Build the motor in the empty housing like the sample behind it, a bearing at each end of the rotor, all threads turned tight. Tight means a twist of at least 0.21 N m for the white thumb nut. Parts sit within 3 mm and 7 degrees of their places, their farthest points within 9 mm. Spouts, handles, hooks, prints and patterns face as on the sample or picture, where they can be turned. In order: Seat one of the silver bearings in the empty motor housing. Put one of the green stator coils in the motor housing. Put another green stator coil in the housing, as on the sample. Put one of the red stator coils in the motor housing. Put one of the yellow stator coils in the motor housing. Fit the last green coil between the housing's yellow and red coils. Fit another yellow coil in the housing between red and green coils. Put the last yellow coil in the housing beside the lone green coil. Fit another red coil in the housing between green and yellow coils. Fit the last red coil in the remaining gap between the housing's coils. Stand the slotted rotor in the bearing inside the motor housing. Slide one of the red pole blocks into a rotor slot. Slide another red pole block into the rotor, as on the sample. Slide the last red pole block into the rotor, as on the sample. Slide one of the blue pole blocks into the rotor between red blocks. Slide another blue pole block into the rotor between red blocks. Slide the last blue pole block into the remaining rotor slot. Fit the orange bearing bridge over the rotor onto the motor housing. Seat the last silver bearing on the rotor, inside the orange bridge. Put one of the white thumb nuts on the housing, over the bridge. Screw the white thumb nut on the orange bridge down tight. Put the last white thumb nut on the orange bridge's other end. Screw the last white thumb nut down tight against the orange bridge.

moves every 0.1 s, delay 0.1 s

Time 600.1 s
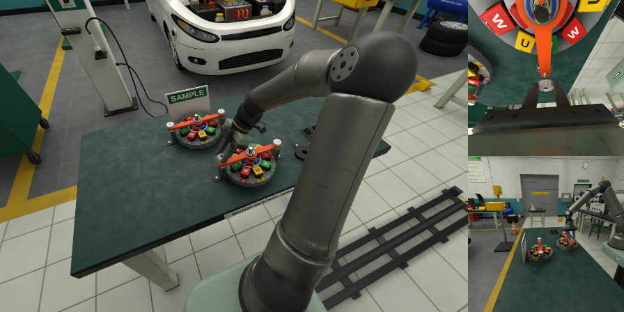C549 R488638367450583475545500411030e546534317

R500510500
R500509500
R500505500
hold
hold
R500500500
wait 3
R500500500500500500513
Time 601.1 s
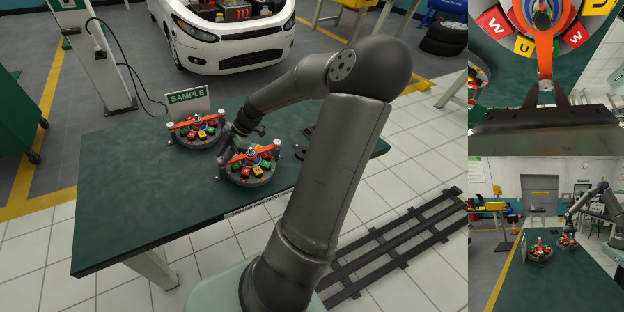C549 R488642367450583475545500411030e547535319

hold
hold
hold
R500500500501500499500
R501502500503500495500
R501503500505500489500
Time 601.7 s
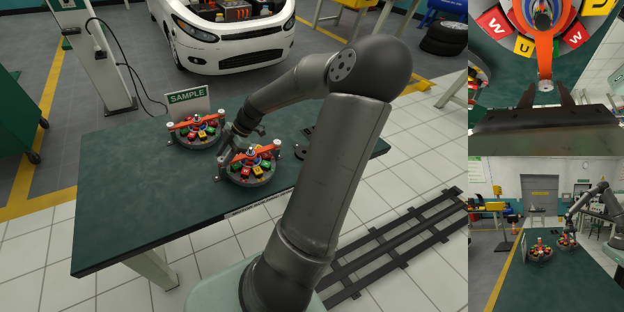C549 R488642367451583475545500411043e547535319

R501502501509500482500
R501502501512500476500
R501501500513500474500
R501500501511500477500
R501499501508500484500
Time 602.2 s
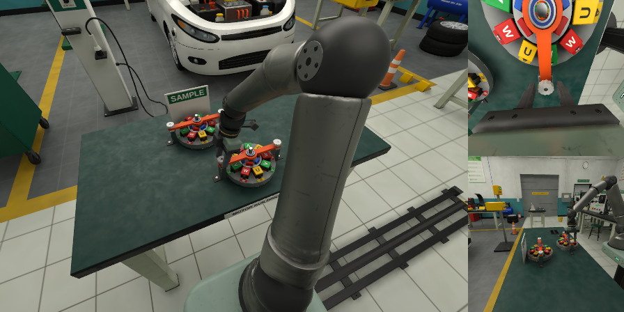C549 R489643368483598491545500411043e530528311

R501499501505500490500
hold
R500500500501500499460
R501500500500500500460
R500500500500500500460
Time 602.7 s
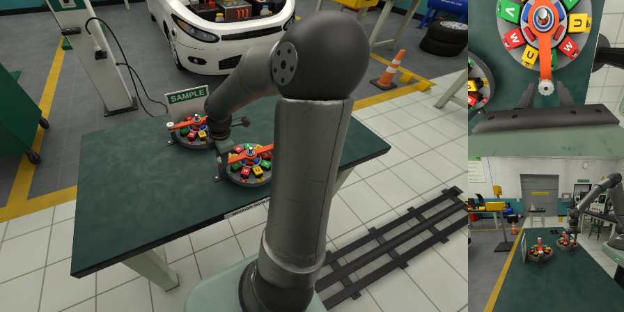C549 R489643368500600500545500411041e524526307

R500500500
hold
hold
R500500500500514500500
R500500500500530500500
R500500500500541500500
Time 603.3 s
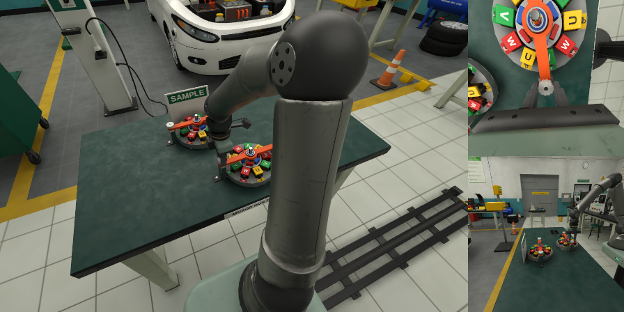C549 R489643368500600500531500405030e523526307

R500500500500547500500
R500500500500550500500
R500500500500550500500
R500500500499550500500
R500500500500550500500
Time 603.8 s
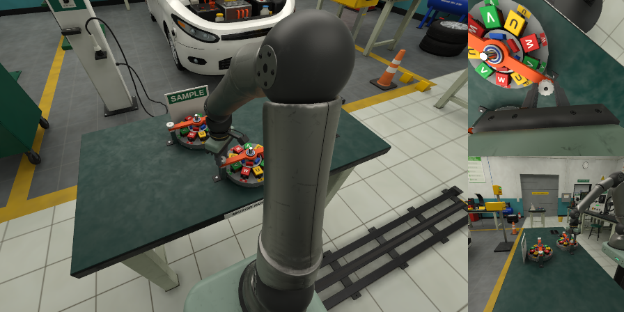C549 R489643368500600500444500417030e519525306

R500500500500550500500
R500500500500551500500
R500500500500551500500
R500500500500550500500
R500500500500550500500
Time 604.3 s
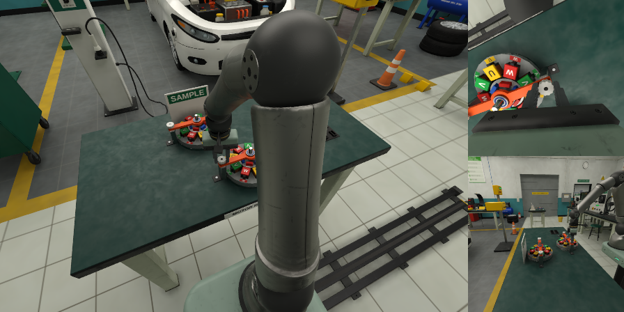C549 R489643368500600500400500499030e515525304

R500500500500550500500
R500500500500550500500
R500500500500551500500
R500500500500551500500
R500500500500550500500
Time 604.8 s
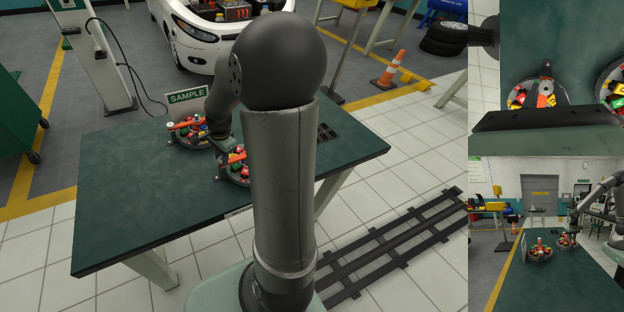C549 R489643368500600500442500582030e511525303

R500500500500550500500
R500499500500550500500
R500499500500546500500
R500499500500539500500e499500499
R500499500500527500500
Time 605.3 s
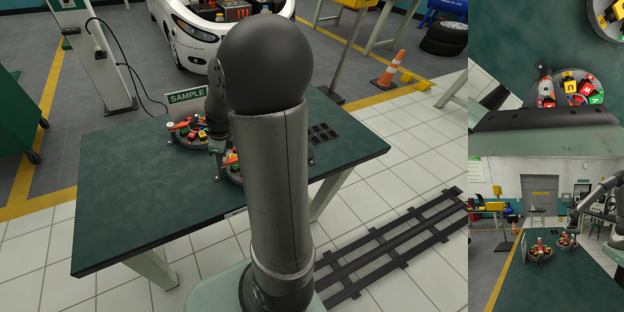C549 R489643368500600500529500596030e508525302

R500499500500514500511
R500499500500506500500
hold
hold
R500501500500498500500
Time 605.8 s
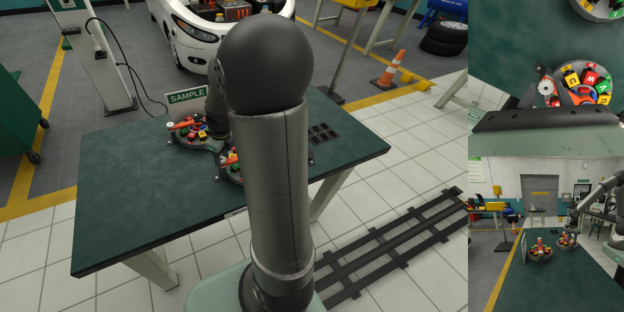C549 R489643368500600500548500588041e508525302

R500501500500492500500
R500501500500483500500
R500500500500468500500
R500500500500455500500
R500500500500450500500
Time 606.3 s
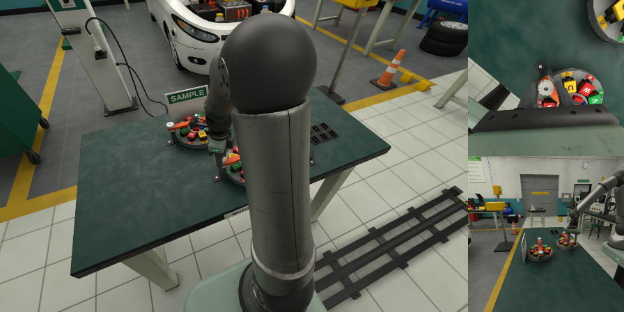C549 R489643368500600500512500599041e509525302

R500500500500449500500
R500500500500448500500
R500500500500448500500
R500500500500448500500
R500500499500448500500
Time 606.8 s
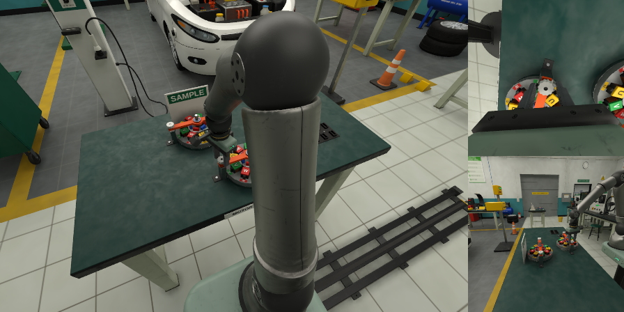C549 R489643368500600500424500565041e512525303

R500500500500449500500
R500500500500449500500
R500500500500448500500
R500500500500448500500
R500500500500448500500
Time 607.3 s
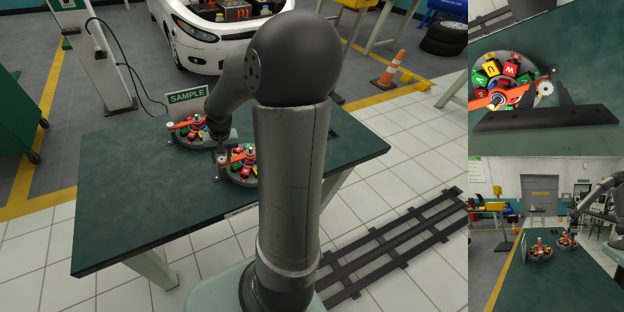C549 R489643368500600500404500472041e515525304

R501500500500448500500
R501500500500449500500
R500500500500449500500
R499500500500448500500e510501505
R500500500500448500500
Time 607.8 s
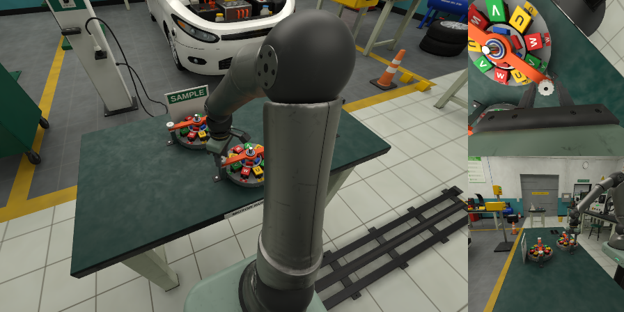C549 R489643368500600500471500404041e519526306

R501501500500448500500
R500500500500449500500
R500500500500449500500
R500500500500448500500
R500500500500448500500
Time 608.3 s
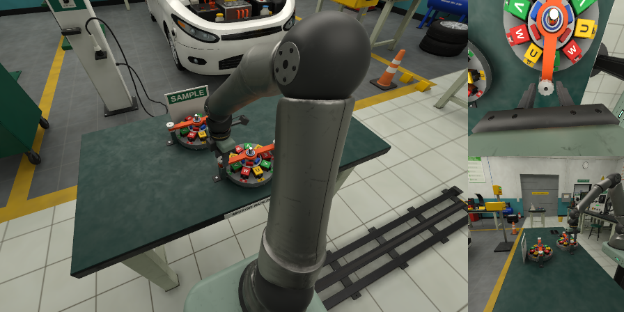C549 R489643368500600500564500423041e524526308

R500500500500449500500
R500500500500453500500
R500500500500459500500
R500500500500473500500
R500500500500486500500
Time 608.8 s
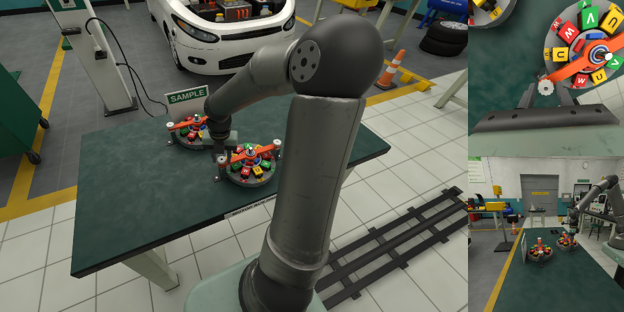C549 R489643368500600500600500499041e530528311

R500500500500494500500
R500500500
hold
R500500500500500500460
hold
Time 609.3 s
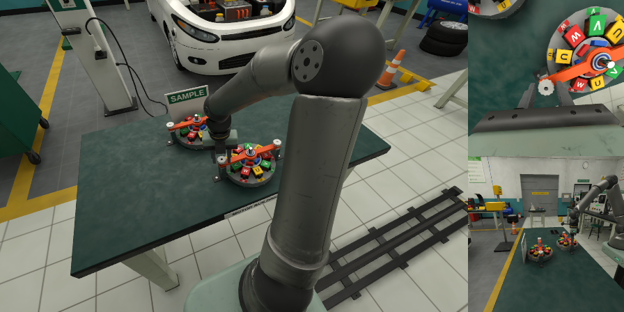C549 R489643368500600500600500507038e531528311

hold
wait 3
R500500500500515500500
R500500500500531500500
R500500500500541500500
R500500500501547500500
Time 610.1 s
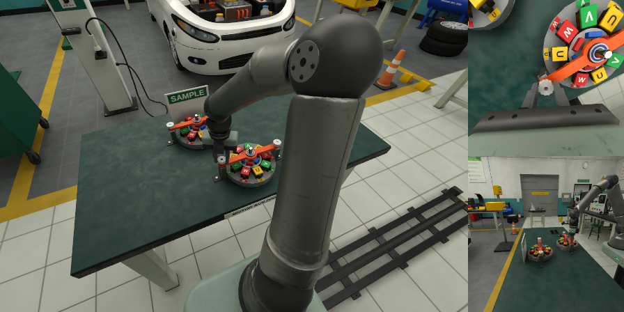C549 R489643368500600500599500484030e529528310

R500500500501549500500
R500500500500550500500
R500500500500551500500
R500500500500551500500
R500500500500550500500
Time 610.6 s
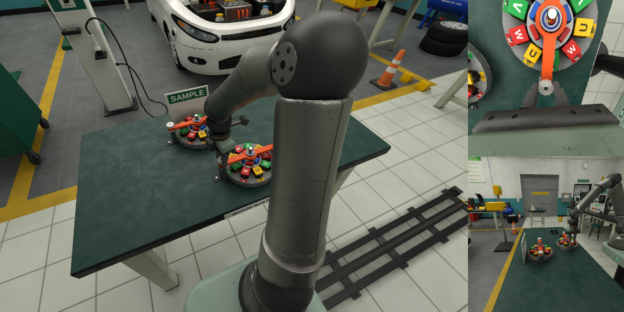C549 R489643368500600500546500411030e523526308

R500500500500550500500
R500500500500551500500
R500500500500551500500
R500500500500550500500
R500500500500550500500
